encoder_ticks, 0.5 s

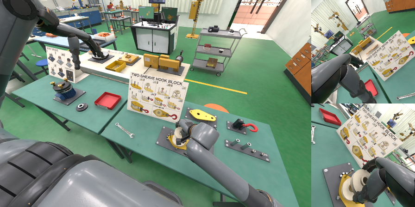R joints 21 35 -58 130 12 -79 45, 426 9 904, 0 1 -100, 86 51 1, 71, tips 17 4 124, 28 90 125, 6 93 125, -14 43 56. L joints -16 79 59 124 91 -97 22, 405 452 1246, 0 0 -100, -100 0 0, 96, tips 17 13 122, 29 -106 123, 6 -107 125, -18 -107 121. Torso joints 683. Base. Camera 123 32 1437, 63 27 -73, 40 -92 0
2292,2449,1392,3531,2185,1153,2558,71,17,4,124,28,90,125,6,93,125,-14,43,56,1862,2951,2716,3462,3083,946,2301,96,17,13,122,29,-106,123,6,-107,125,-18,-107,121,683,0,0,2048

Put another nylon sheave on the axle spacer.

2286,2451,1389,3526,2179,1164,2557,56,22,47,116,26,66,123,6,71,122,-13,43,56,1862,2951,2716,3462,3083,946,2302,96,17,13,122,29,-106,123,6,-107,125,-18,-107,121,683,0,0,2048
